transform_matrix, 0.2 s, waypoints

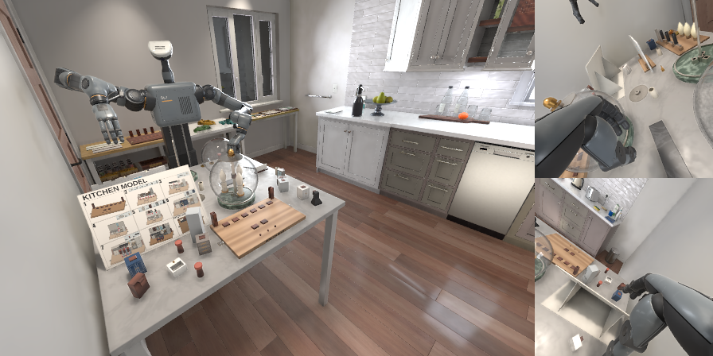R 514 -361 1286, 0 0 -100, 100 0 0, 96, tips 17 -13 122, 29 106 123, 6 107 125, -18 107 121. L 464 188 1043, 1 -1 -100, -33 94 -2, 30, tips 17 -24 123, 26 -70 125, 6 -70 125, -13 -40 67. Base. Camera 1633 -355 1524, -74 49 -45, 57 82 -5
right matrix: 0.001 1.000 0.000 0.514 1.000 -0.001 0.001 -0.361 0.001 0.000 -1.000 1.286; gripper: 0.096; thumb: 0.017 -0.013 0.122; index: 0.029 0.106 0.123; middle: 0.006 0.107 0.125; ring: -0.018 0.107 0.121
left matrix: -0.942 -0.335 0.014 0.464 -0.335 0.942 -0.013 0.188 -0.009 -0.017 -1.000 1.043; gripper: 0.030; thumb: 0.017 -0.024 0.123; index: 0.026 -0.070 0.125; middle: 0.006 -0.070 0.125; ring: -0.013 -0.040 0.067
base: 0.000 0.000 0.000

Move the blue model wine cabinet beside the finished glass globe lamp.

right matrix: 0.001 1.000 0.000 0.514 1.000 -0.001 0.001 -0.362 0.001 0.000 -1.000 1.286
left matrix: -0.996 -0.088 0.014 0.439 -0.089 0.996 -0.022 0.191 -0.012 -0.023 -1.000 0.968; index: 0.025 -0.070 0.125; middle: 0.006 -0.071 0.125; ring: -0.013 -0.040 0.066
base: 0.000 0.000 0.001
